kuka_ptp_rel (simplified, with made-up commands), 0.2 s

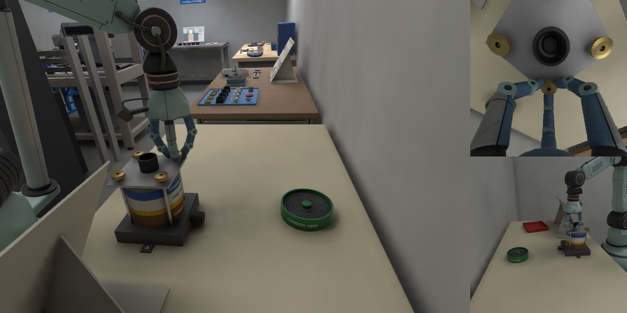R joints -16 -6 112 -3 64 -84, 343 95 164, 0 0 -100, -19 98 0, 19, tips 0 -17 145, 16 9 145, -15 9 146. Torso joints 168. Base. Camera 500 -430 431, -4 88 -47, 100 2 -5

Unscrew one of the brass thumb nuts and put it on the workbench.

PTP_REL {A1 -0.11, A2 0.00, A3 -0.16, A4 -0.02, A5 0.16, A6 0.10}
GRIP(3.8)
SET_thumb({thumb_x 0.0, thumb_y -5.2, thumb_z 3.2})
SET_index({index_x 4.4, index_y 3.9, index_z 4.2})
SET_middle({middle_x -6.4, middle_y 2.7, middle_z 5.4})
